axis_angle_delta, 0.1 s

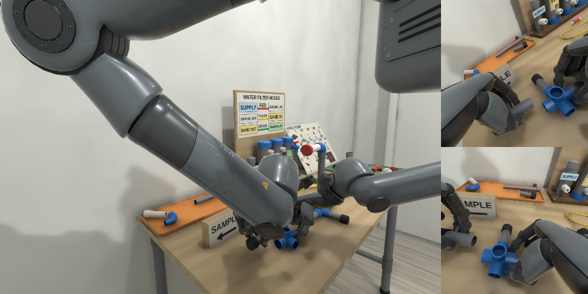R 354 162 20, -27 41 -87, 90 42 -9, 11, tips 17 27 123, 25 63 125, 6 44 66, -13 42 58. L 295 261 48, 10 -16 -98, -85 -52 0, 13, tips 17 -33 123, 25 -63 125, 6 -62 124, -14 -42 56. Camera -173 343 351, 99 1 -16, 1 -100 -4

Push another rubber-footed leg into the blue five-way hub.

right position: 0.0 0.0 -0.1; gripper: 0.0; thumb: 0.1 0.5 -0.1; index: -0.1 -0.5 -0.1; middle: 0.0 0.1 -0.2; ring: 0.0 0.0 0.0
left position: -0.4 -0.8 -2.2; rotation: 0.00 0.00 1.00 3.0; gripper: 0.0; thumb: 0.7 -4.3 -2.5; index: -0.2 2.6 -1.1; middle: 0.0 2.1 -1.1; ring: 0.0 0.0 0.0
